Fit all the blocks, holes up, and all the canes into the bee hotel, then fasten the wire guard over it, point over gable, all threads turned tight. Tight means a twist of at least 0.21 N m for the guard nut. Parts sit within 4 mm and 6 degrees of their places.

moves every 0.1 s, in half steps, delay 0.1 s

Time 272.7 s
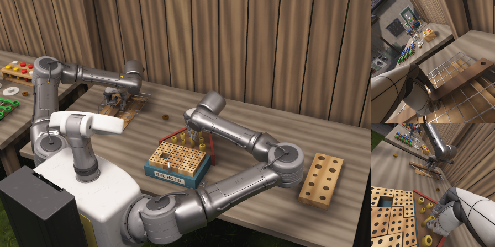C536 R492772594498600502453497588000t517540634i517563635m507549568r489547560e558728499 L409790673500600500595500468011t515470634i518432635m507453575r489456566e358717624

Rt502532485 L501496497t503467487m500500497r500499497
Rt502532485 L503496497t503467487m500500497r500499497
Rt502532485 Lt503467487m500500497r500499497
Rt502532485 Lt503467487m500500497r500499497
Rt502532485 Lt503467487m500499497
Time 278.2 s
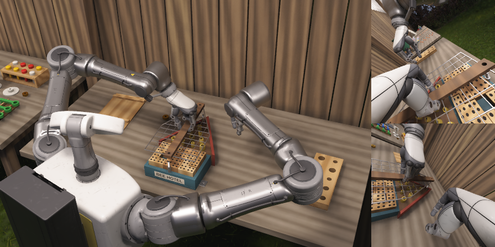C536 R531755581500600500473500596011t515531635i517570635m507547580r489544571e564718473 L485764594500600500407500536011t515469634i517432635m507451567r489454561e376706623

Lt502467487
Lt502467487
Lt502467487
Lt502467487
Lt502467487
Lt502467487
R497498499 L496500500t502467487
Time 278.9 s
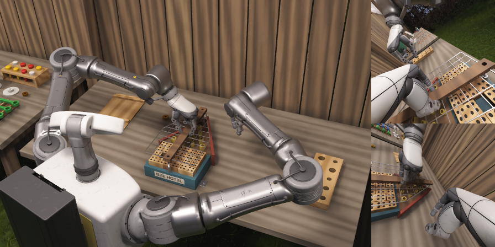C536 R531755581500600500473500596011t515531635i517570635m507547580r489544571e564718473 L486767593500600500408500538011t515469634i517432635m507451567r489454561e378709624

Lt502467487
Lt502467487
Lt502467487
Lt502467487
L499500498t502467487
L499506498502500499500t502467487
L502512499t502467487
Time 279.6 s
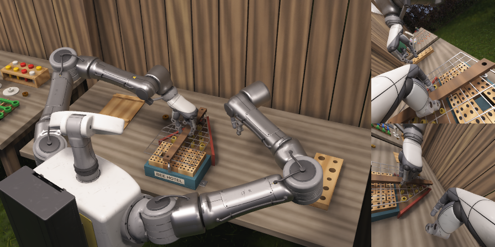C536 R531755581500600500473500596011t515531635i517570635m507547580r489544571e564718473 L486768593500600500408500538011t515469634i517432635m507451567r489454561e378709624

L501514497t502467487
L499512498t502467487
L499510498t502467487
L497508499t502467487
Lt502467487
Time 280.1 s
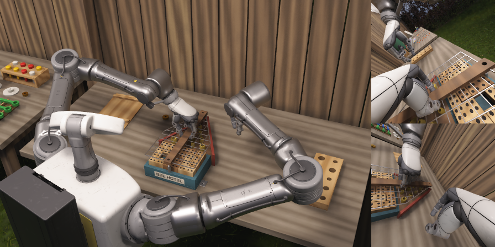C536 R531755581500600500473500596011t515531635i517570635m507547580r489544571e564718473 L486771593500600500408500538011t515469634i517432635m507451567r489454561e378711625

Lt501467487
L499498498t501467487
Lt501467487
Lt501467487
Rt499496501i500506502m500500505 Lt501467487
Rt497483502i501518503m499505524 Lt501467487
Rt495469501i504531501m498530546 Lt501467487
Rt495466498i508533498m499554547 Lt501467487
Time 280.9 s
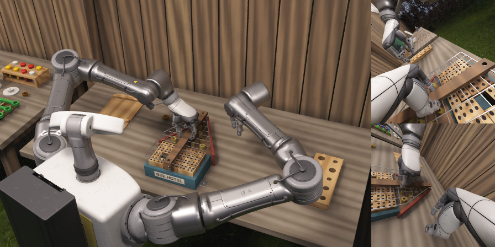C536 R531755581500600500473500596029t513521636i517583638m506548597r489544571e564718473 L486771593500600500408500538011t515469634i517432635m507451567r489454561e378711625

Rt496475496i506523496m501553527 Lt501467487
Ri505511498m502537508 Lt501467487
Ri502503499m502518500 Lt501467487
Rm501508500 Lt501467487
L497500499t501467487
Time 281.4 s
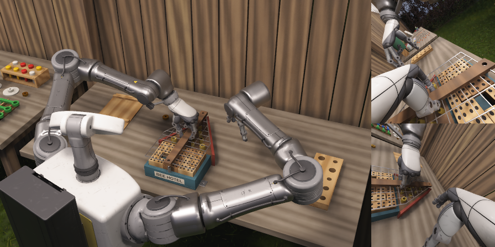C536 R531755581500600500473500596104t509490633i525611635m507610636r489544571e564718473 L486771593500600500408500538011t515469634i517432635m507451567r489454561e378711625

L497508499t501467487
L497518499t500474491i504526490
L499520498t500491498i501509498
L499516498t500501500i501500500
L499508498i501500500
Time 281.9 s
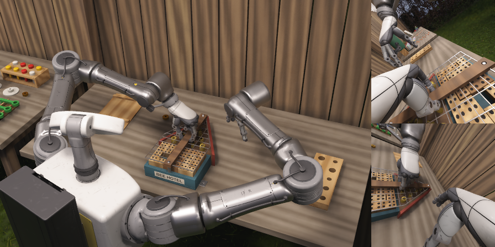C536 R531755581500600500473500596104t509490633i525612635m507613635r489544571e564718473 L486775593500600500408500538012t515470634i516432635m507451567r489454561e379713625

R497494499t501504501i500497501m500498500 Li500499500
R493476505t501507501i500493501m500495500 Lt500500499
R484460515t502510500i500490500m500492500 L497496499t500502500i500497500
R461460538t502510500i500490500m500490500 L497474499t499505500i500494500m500501504r500501503
R441476563t502510500i501491499m500489500 L493452503500498500500i500494499m500502507r500501506e493472492
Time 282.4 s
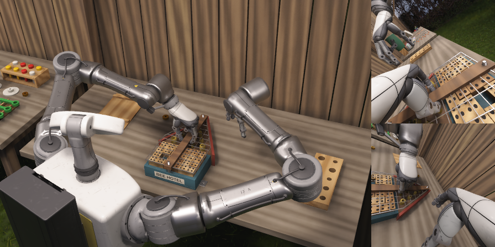C536 R530751582500600500473500596093t510497634i525604636m507608635r489544571e563716475 L486776593500600500408500538016t515473634i517429636m507451567r489454561e379713626

R427500579t502510500i500491500m500489500 L474438521500490500500t500502500i500496500m500502508r500501506
R424520582t502511500i500490500m500489500e471506599 L450438538500480500500m500500507r500501506
R424532580t502511500i500489500m500489500e466508596 L429450555500470500500t500499500m500500505r500502505
R424534580t502511500i500489500m500489500 L416466566500466500500m500499504
R425538580t501508500i500495500m500490500 L412478572500466500500i499501500
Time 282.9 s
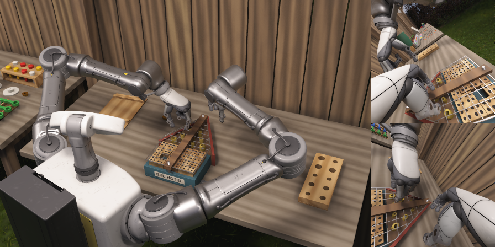C536 R513752602500600500473500596060t513514634i525588636m507590635r489544571e556716498 L477762600500600501403500526022t514476634i517423635m507453578r489456569e366706622

R425538580t500502500i500496500m500495500 L412482572500466500500r500500501
R426540582t500502500i500497500m500497500 L414482571501466502500e411496469
R427538579502500499500t500505499i500495499m500497499r500500499 L413482569501466502500e418494465
R427536579t500499500i500499500m500499500r500499500 L413482569501466502500
R427538579t500501500i500499500m500499500 L413482569501466502500
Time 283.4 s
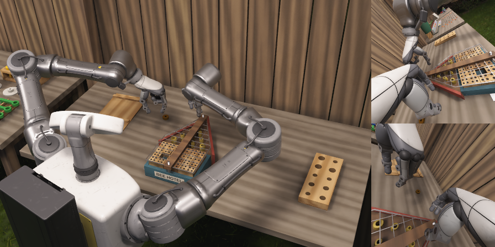C536 R494762623500600499473501596042t514522634i525580635m507580635r489544571e543721521 L454758620500600500400500495021t514476634i516423635m507453580r489457571e340705614

R428538581t500499501i500501501e421524579 L414482571501466502500
R427538579e416522572 L416482571500466500500
R429538578e407526572 L417484568500466500500
R429540578e401532565 L423488561501468502500
R435550572e399536560 L442500544501478502500
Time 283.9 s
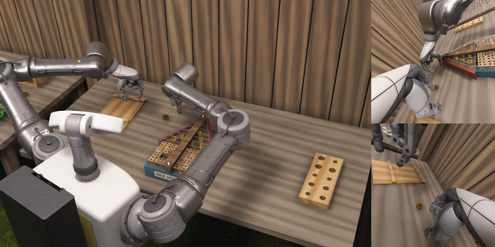C536 R473773646500600499472501596042t514522634i525580636m507579635r489543571e517728545 L429753640501600499408500462021t514476634i516423635m507453580r489457571e321707602

R446556561 L467510525503486501500
R466552539 L486510509
R485540516 L498502501
R499522503
hold
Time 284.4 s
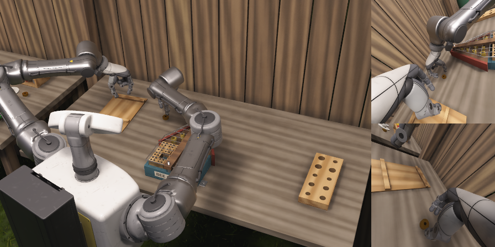C536 R463785658500600499473501596042t514522634i525580636m507579635r489543571e503734551 L422755646500600500411500454021t514476634i516423635m507453580r489457571e318707600

hold
hold
hold
hold
L502496495
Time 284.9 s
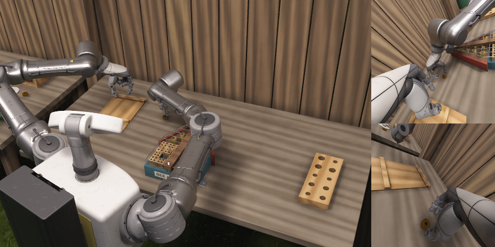C536 R463786658500600500473500596042t514522634i525580636m507579635r489543571e503735551 L423755646500600500411500454021t514476634i516423635m507453580r489457571e318707600

R500496496
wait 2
R500498496
R500500494
R499510492
R498518490t500503499i500496499m500499500
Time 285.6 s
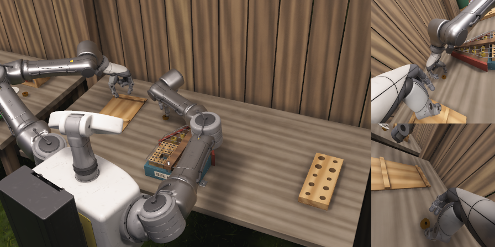C536 R463786658500600500473500596042t514522634i525580636m507579635r489543571e504735551 L423755646500600500411500454021t514476634i516423635m507453580r489457571e318707601

R499524492t501506500i500493499m500495500
R500524496
R501522497i500496500m500495500
R500518496t501504500i500496500m500495500
Rt501504500m500495500
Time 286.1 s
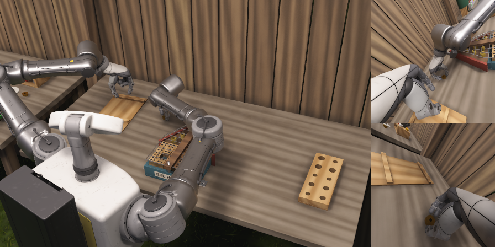C536 R463792657500600500473500596030t515528634i525573635m507574635r489543571e505739551 L423755646500600500411500454021t514476634i516423635m507453580r489457571e318707601

Rt501505500i500496500m500495500
Rt501504500i500496500m500495500
Rt500499500i500496500m500500499
Rt501508498i500498499m500497498r500501499
Rt502522493i499493497m499491496r500501497
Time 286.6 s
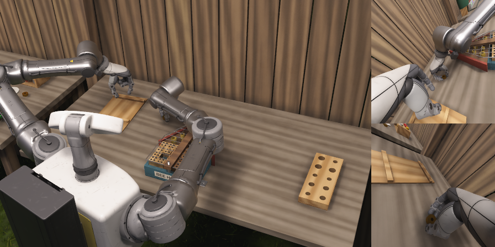C536 R462794657500600500473500596022t515530635i526568635m507569636r489543571e505740551 L423755646500600500411500454021t514476634i516423635m507453580r489457571e318707601

Rt504532488i498488496m499486495r500500497
Rt502524492i498489497m500489496r500500497
Rt502522492i498488496m500489496r500500497
Rt502522492m500488495r500500497 Lt499503501i501495501m499500505
Rt502522492r500500497 Lt498514502i500483502m499499521
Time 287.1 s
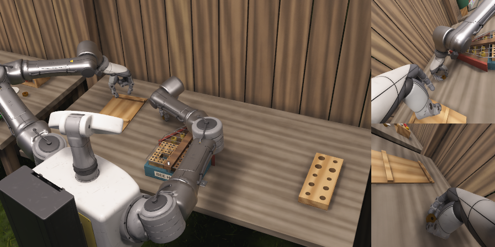C536 R462794657500600500473500596019t516534634i526569635m507568635r489544567e505740551 L423755646500600500411500454021t514476634i516423635m507453580r489457571e318707601

Rt502522492r500501497 Lt496525501i506472501m497477544
Rt502522492r500501497 Lt495529499i505475499m497443548
Rt502522492r500501497 Lt497521497i507482497m500441531
Rt502522492 Li505492498m503460509
Rt502522492r500501498 Lm503483500
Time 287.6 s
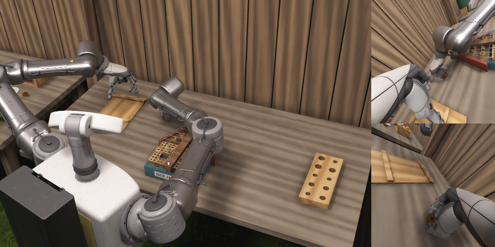C536 R462794657500600500473500596019t516534634i526569635m507568635r489545562e505740551 L423755646500600500411500454092t509507634i522392636m504404636r489457571e318707601

Rt502522492
R500494496t501522492r499502499 L497498497t501496501i500501500m500502500
R499476492500498500500t501522492 L479504501500496500500t501492501i500504501m500508500
R497458486500494500500t501522492 L455510506500492500500t502490501i500507500m500511500
R494450479500480500500t501522492 L427516511500490500500t502490500i500510500m500511500
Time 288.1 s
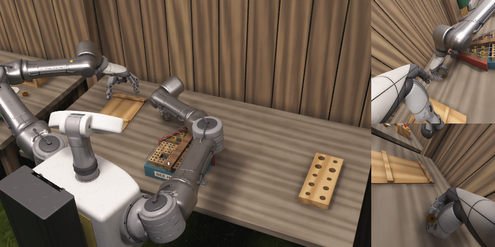C536 R463792657500600500472500596019t516534634i526569635m507568635r489547560e505739551 L421755646500600500412500453098t509506634i525390635m507392636r489457571e317707600

R492454473500468500500t501522492 L404520513500486500500t502490500i500510500m500511500
R490460468500462500500t502524491i498487496e511482496 L395524512500484500500t502490500i500510500m500511500
R490466463500460500500t502527489i497485495m499487494e513488495 L392526509500484500500t502490500i500510500m500511500
R489468459499460503500t503531487i497484494m499485493e514494492 L394526504501486502500t502490500i500510500m500511500
R488472457499460503500t503532487i497483494m499484493e511496494 L393524500501484502500t502490500i500510500m500510500e455508433
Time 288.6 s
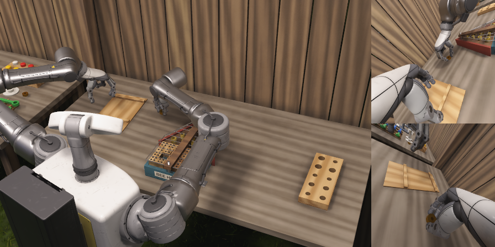C536 R460781649501600501445500583018t516534633i526569635m506568635r488547560e511733548 L395762650501600500419501442062t512488634i525408636m507412636r489457571e301709581

R488474457498460501500t502531487m500484493 L393524494498484501500t501492500i500510500m500505500
R487476456500460500500t502531487i497483494 L393524489498484501500t500498500i500504500m500504500
R487478454498460501500t502531487 L394526485501484502500t500498500i500504500
R487480454498460501500t502531487 L395526482501484502500t500495499i500504499m500504499r500500499
R487482454498460501500t502531487 L395526478501484502500t500500499i500502500m500500499r500499500e472512427
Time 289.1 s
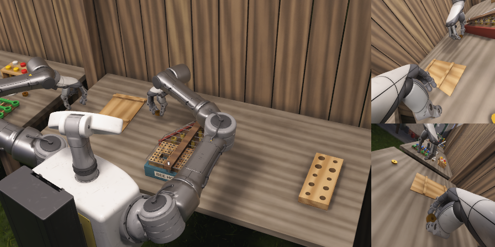C536 R457776640500600501421500562017t516535634i526568635m506568635r488547560e514733546 L369769648500600500427500432045t514480634i525418636m507420636r489457571e293711565

R487484454500460500500t502531487 L398530474500486500500t500499500i500502500m500501500r500499500e478512431
R487484454498458501500t502531487 L408538473500486500500i500499500m500498500r500500501e485504439
R486484452498458501500t502531487 L421546472498486501500t500500501e490502450
R485484454498460501500t502531487 L450544481499490503500m500499500
R485486454498460501500t502531487 L477534490501496502500
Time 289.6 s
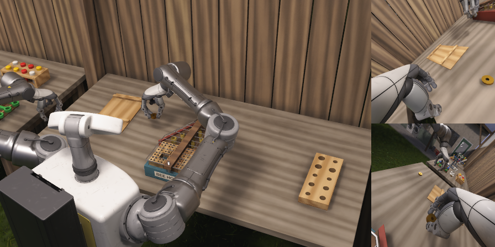C536 R453771628500600501404500529017t516535634i526568635m506568635r488547560e515733546 L344779642501600500437500423041t514478634i525420635m507420635r489456572e287713547

R487486454498460501500t502531487 L494518496
R486484452498460501500t502531487 L499506498
R486482452499460498500t502531487
R484482453499460498500t502531487e485488506
R484484453498460501500t501531487
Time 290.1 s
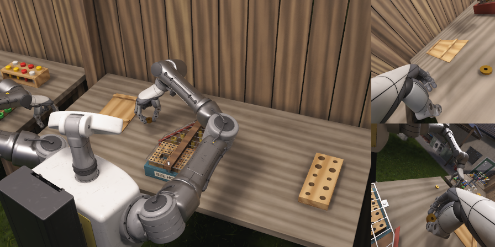C536 R449768617500600501400500494017t516535634i526568635m506568635r488547560e514734546 L341784641500600500438500421042t514478634i525420635m507420635r489457572e287713545

R487484454498460501500t501531487
R487486454498460501500t501531487
R484484453497460499500t501531487
R484484453499460498500t501531487i496483494e480484510
R484484453500460500500t501531487e485468506
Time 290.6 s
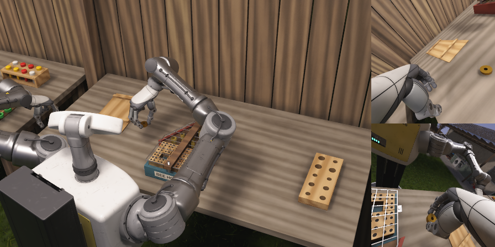C536 R445763604500600500410500456017t516535634i526568635m506568635r488547560e511731548 L341784641500600500438500421042t514478634i525420635m507420635r489457572e287713545

R487484454498460501500t501531487e484462504
R486484452497460499500t501531487e482460503
R486484452499460498500t501531487e481472505
R487484454500460500500t501531487e482466503
R487486454498460501500t501531487e480466503
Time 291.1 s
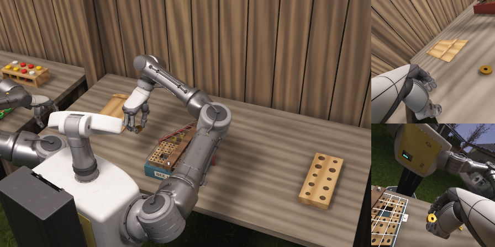C536 R441760593500600501432501427018t516535634i525568635m506568635r488547560e509722548 L341784641500600500438500421042t514478634i525420635m507420635r489457572e287713545

R487488454498462501500t500531487e482472503
R487498460500468500500t500531487e484482504
R491508469499476498500t500531487e487484501
R495506481t499528489i498484494m500486494e488486502
R499502492500496500500t498521493i498487496m501489496e496494500
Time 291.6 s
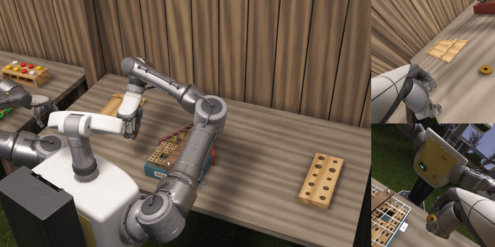C536 R439759584500600500454500411018t516534634i525568635m506568635r488547560e507717548 L341784641500600500438500421042t514478634i525420635m507420635r489457572e287713545

Rt498521493
R501498497t498521493
Rt498522492m500490496 B500499500
Rt498523492 B500492500
Rt498523492 B500478500
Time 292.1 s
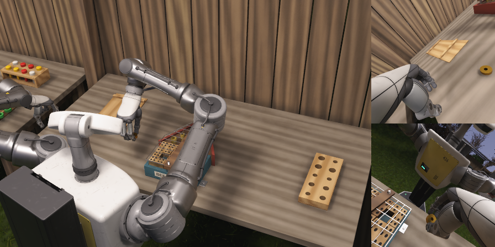C536 R438760583500600500456500410019t516533634i526568635m507568635r488547560e507716547 L341784641500600500438500421042t514478634i525420635m507420635r489457572e288713545

Rt498522492 B501462500
Rt498522492 B501450499
Rt498522492 B501443499
Rt498522492 B500442499
Rt498522492 L496500500 B500447500
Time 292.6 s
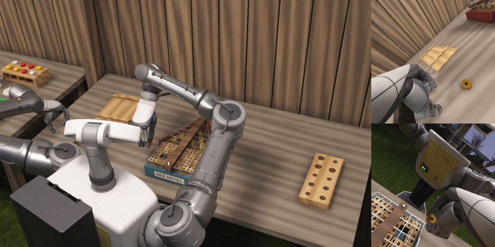C536 R455759571500600500456500410019t516533634i526568635m507568635r488547560e523716535 L358783629500600500438500422042t514478634i525420635m507420635r489457572e303713533

Rt498522492 B500457500
Rt498522492 B501470500
Rt498522492 B501486499
Rt498522492
Rt498522492
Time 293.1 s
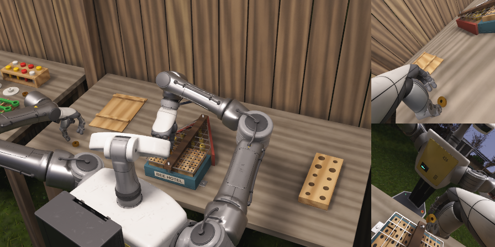C536 R471759559500600501456500410019t516533634i526568635m507568635r488547560e538716523 L374783617500600500438500422042t514478634i525420635m507420635r489457572e319713522

Rt498522492
R503496492500500500500t498522492
Rt498522492
Rt498522492
Rt497522492
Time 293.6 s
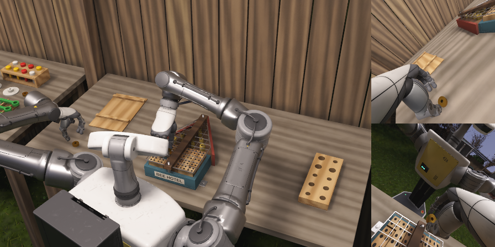C536 R470759559500600500456500410019t516533634i526568635m507568635r488547560e538716523 L373783618500600500438500422042t514478634i525420635m507420635r489457572e319713522

Rt497522492
Rt497522492
Rt497522492
R501510497t497522492 L500506496
R503534501t497522492 L497526493
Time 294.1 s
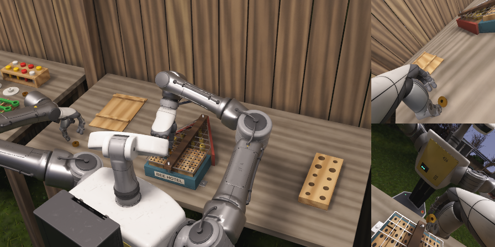C536 R470759559500600500456500410019t516533634i526568635m507568635r488547560e538716523 L373784618500600500438500422042t514478634i525420635m507420635r489457572e319713522

R501548504t497522492 L497538493t501496500i500503500m500503500
R501540502t497522492 L498534494t501494500i500504500m500504500
R499526498t497522492 L499526496i500504500m500504500
R500518496t497522492 L499518496t501495500i500504500m500504500
R500512496t497522492 L501512497502498499500t501496500i500504500m500504500
